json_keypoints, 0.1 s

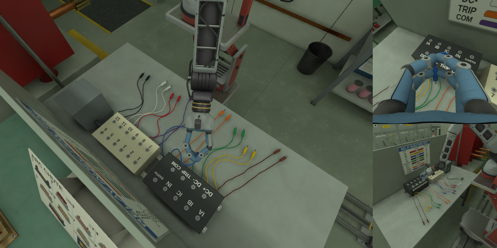R 688 412 222, 65 45 -61, 53 -85 -7, 0, tips 18 -2 146, 18 7 146, -18 11 144, -18 -10 144. Base. Camera 862 500 830, -36 -28 -89, -64 77 1
{"arm": {"points": [610.3, 357.2, 295.3, 683.0, 420.2, 222.9, 693.5, 403.2, 221.5], "thumb": [18.1, -2.1, 145.6], "index": [18.4, 6.7, 146.0], "middle": [-18.4, 10.7, 144.4], "ring": [-18.4, -10.0, 144.2]}, "base": [0.0, 0.0, 0.000]}

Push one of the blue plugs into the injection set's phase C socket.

{"arm": {"points": [621.4, 370.9, 284.2, 709.8, 427.7, 225.2, 719.1, 410.0, 225.5], "thumb": [18.2, 30.8, 120.7], "index": [18.4, -39.0, 107.6], "middle": [-18.4, -30.1, 113.3], "ring": [-18.4, 30.6, 113.3]}}
